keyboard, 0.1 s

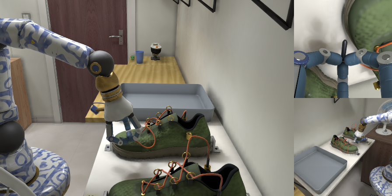R -48 409 667, 31 95 -2, 81 -25 54, 4, tips 0 -11 132, 9 6 132, -8 4 131. Base. Camera 1567, 0 37 93, 100 -1 0

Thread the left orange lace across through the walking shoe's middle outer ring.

> d1 r5 w4 i1 e4 x3 thumb 0 1 -1
